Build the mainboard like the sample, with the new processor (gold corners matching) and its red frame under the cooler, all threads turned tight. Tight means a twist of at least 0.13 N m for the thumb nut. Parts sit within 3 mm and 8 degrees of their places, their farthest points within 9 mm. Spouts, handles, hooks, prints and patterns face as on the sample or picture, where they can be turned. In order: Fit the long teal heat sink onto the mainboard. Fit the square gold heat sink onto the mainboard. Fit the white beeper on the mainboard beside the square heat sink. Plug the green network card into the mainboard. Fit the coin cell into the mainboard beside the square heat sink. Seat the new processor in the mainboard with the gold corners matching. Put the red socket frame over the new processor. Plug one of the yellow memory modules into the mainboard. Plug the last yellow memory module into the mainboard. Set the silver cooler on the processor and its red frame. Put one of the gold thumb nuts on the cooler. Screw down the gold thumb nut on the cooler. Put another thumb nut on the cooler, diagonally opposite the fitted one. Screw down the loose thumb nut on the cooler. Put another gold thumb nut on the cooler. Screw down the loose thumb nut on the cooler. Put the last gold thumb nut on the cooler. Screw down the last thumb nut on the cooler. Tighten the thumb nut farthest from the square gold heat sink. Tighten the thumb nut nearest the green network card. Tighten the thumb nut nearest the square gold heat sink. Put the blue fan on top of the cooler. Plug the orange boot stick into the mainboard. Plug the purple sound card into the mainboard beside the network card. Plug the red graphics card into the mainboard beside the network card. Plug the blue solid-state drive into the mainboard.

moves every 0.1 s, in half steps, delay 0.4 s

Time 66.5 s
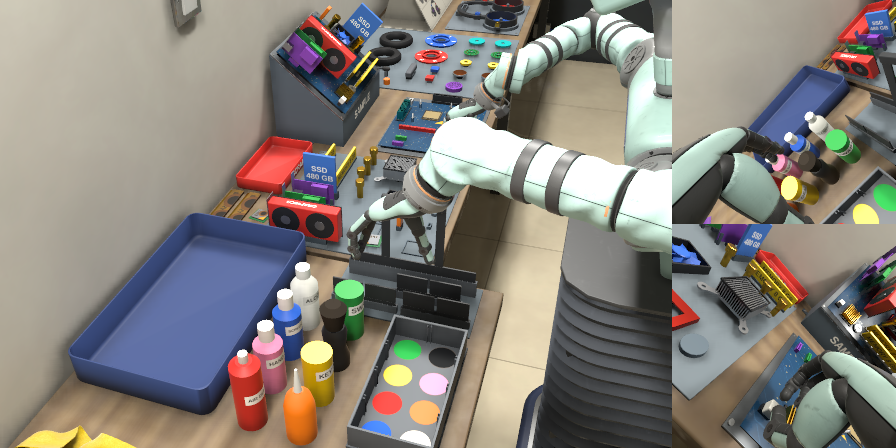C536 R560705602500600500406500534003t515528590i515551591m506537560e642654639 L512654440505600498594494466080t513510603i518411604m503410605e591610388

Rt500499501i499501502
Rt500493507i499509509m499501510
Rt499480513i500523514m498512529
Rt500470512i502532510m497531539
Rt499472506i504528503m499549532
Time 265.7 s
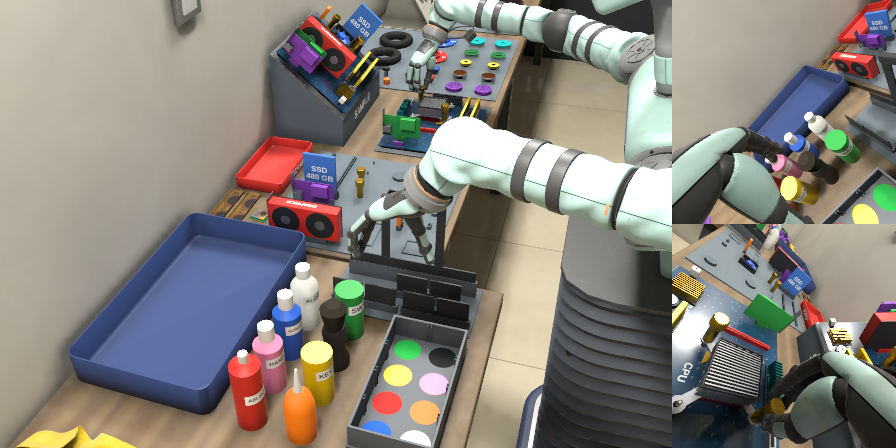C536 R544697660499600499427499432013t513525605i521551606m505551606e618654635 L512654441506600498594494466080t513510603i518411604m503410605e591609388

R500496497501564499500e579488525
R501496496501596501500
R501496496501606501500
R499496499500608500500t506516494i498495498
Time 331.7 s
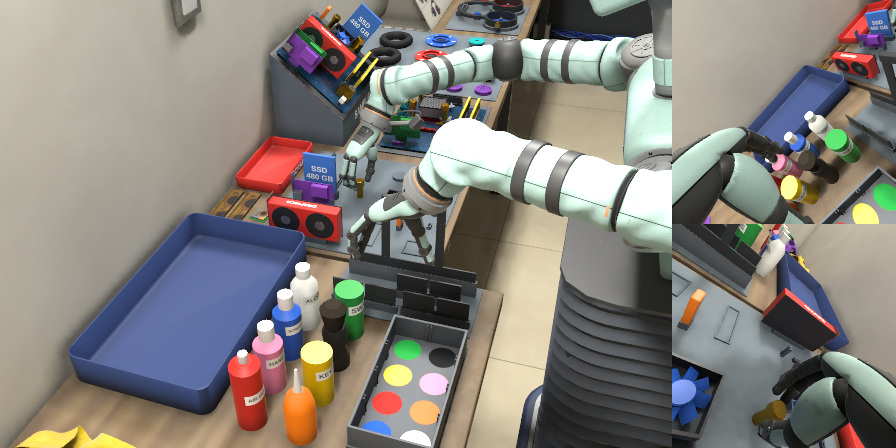C536 R504703563500600500423500436027t513520604i520559605m506559606e586659612 L512654440506600498594494466080t513510603i518411604m503410605e591609388

Rt500504500i500495500m500494499
Rt500504500i500495500m500494499
Ri500495500m500494500
Rt500499500i500494500m499500500
Ri500494500
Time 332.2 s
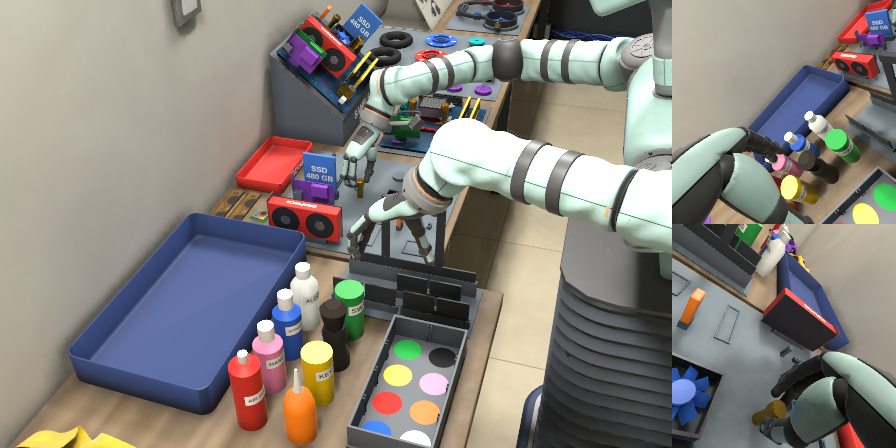C536 R504703563500600500423500436019t513523604i520555605m506554606e586659612 L512654440506600498594494466080t513510603i518411604m503410605e591609388

Ri500494500
Rt500507499i499498499m500495499
Rt501513497i499498498m500493498
Rt501511497m500494498
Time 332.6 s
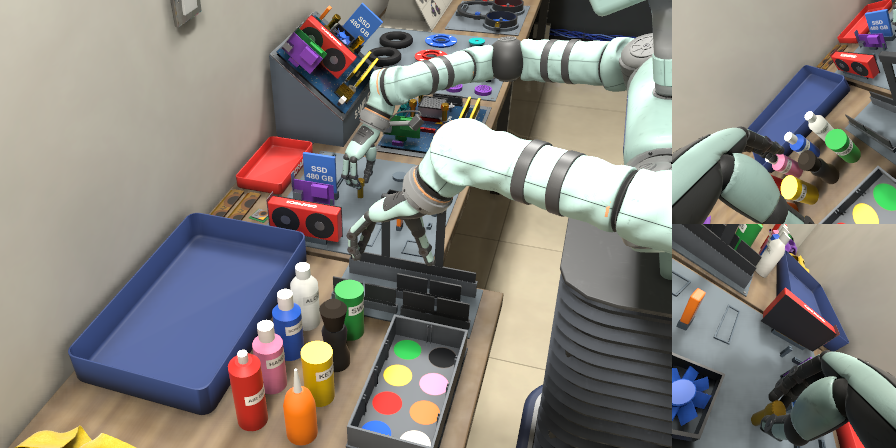C536 R504703563500600500423500436014t513524605i520549606m506551606e586659612 L512654440506600498594494466080t513510603i518411604m503410605e591609388

R503494500t501510497i499497498
R503478500t501511497i499496499m500493497
R504456501t500511497
R507434507m500492497
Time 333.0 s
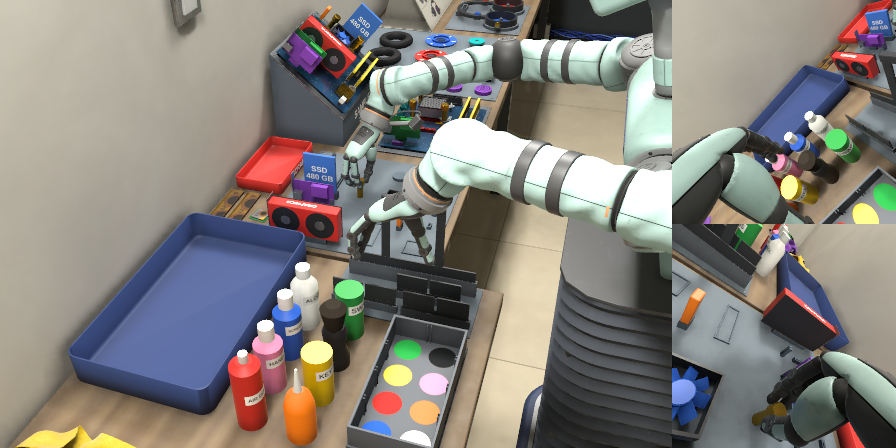C536 R504703563500600500423500436011t513525605i520547605m505550606e586659612 L512655440506600498594494466080t513510603i518411604m503410605e591609388

R514424518500498500500t500512496i499495498m499492496
R530436542t501514496m499491496
R545458567501498499500t501515495i499494497m499490495
R556470582500498500500t501516495
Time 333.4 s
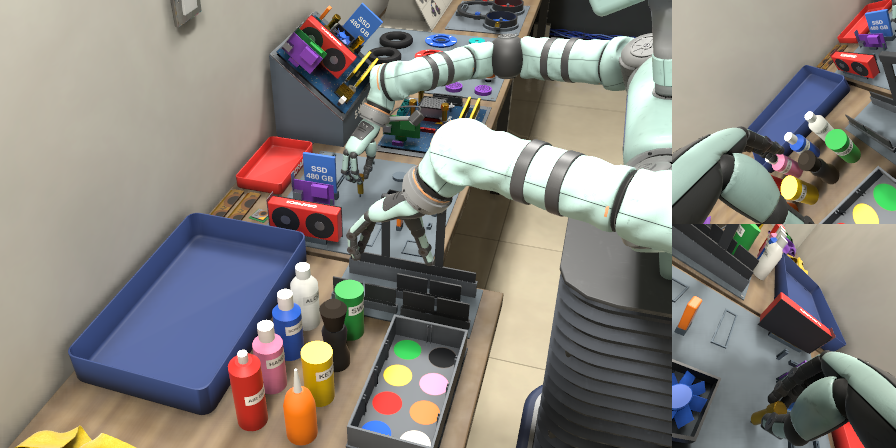C536 R504698563500600500423500436010t513526604i520547605m506550606e586657613 L512655440506600498594494466080t513510603i518411604m503410605e591609388

R562476590500496500500
R562476592
R561478591499496499500
R562478590
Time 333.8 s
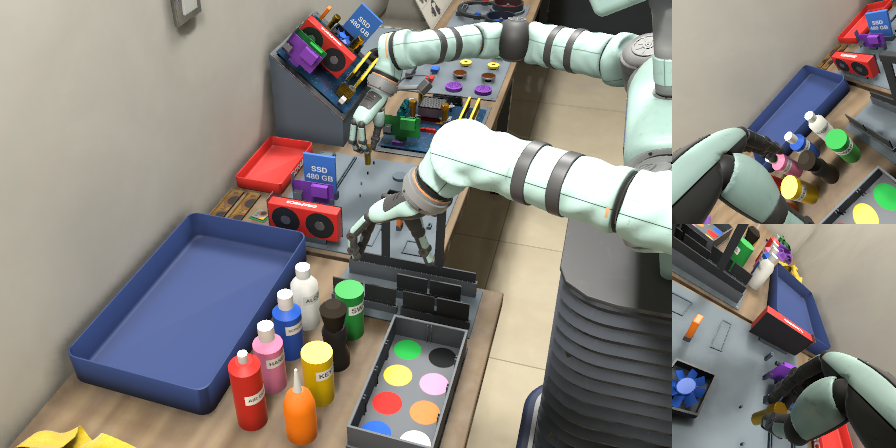C536 R509686572500600500424500435010t513526604i520546605m505550606e591650620 L512655440506600498594494466080t513510603i518411604m503410605e591609388

R564478591501498499500
R562478593501496499500
R562478593e562478520
R562478593501496499500e563476516
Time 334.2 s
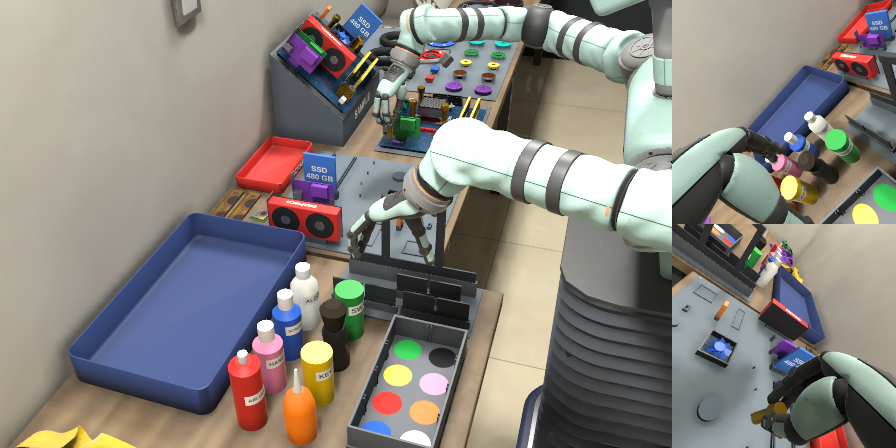C536 R522681591499600500426499433009t513526604i520546604m505550606e607648631 L512654440506600498594494466080t513510603i518411604m503410605e591609388

R561478591
R562478590499498499500
R564478591499496499500
R561478591t500516495i499496499m500490495
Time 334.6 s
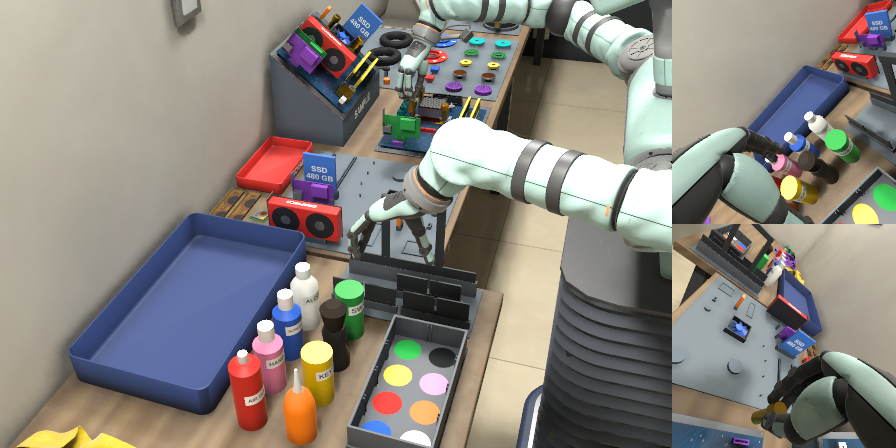C536 R535676611499600500427500431009t514526604i520546604m505550606e623644637 L512654440506600498594494466080t513510603i518411604m503410605e591609388

R559482590501498499500
R558496583501498499500
R553518573501498499500
R537552552501498499500
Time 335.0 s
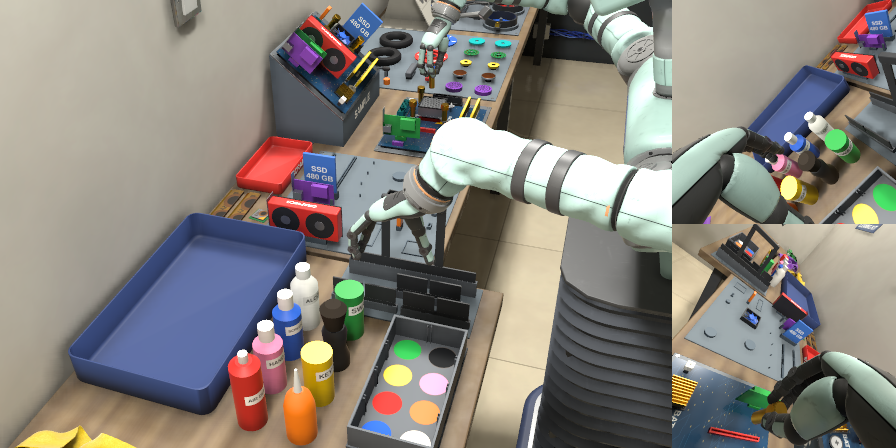C536 R549672631499600500429499430009t514526604i520546604m505550606e635639639 L512654440506600498594494466080t513510603i518411604m503410605e591609388

R520578529
R509580511t499513496i499496499
R503568503t499511497i499497499m499491496e500522500
R501548499i499498499
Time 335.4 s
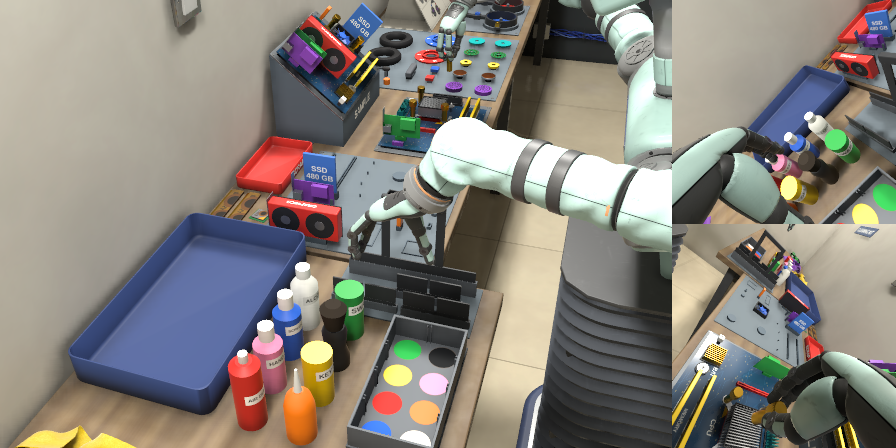C536 R561672649500600500430500428009t513527604i520546605m506550606e641638639 L512654440506600498594494466080t513510603i518411604m503410605e591609388

R503530497t499512496
R503514497t499511496
hold
hold
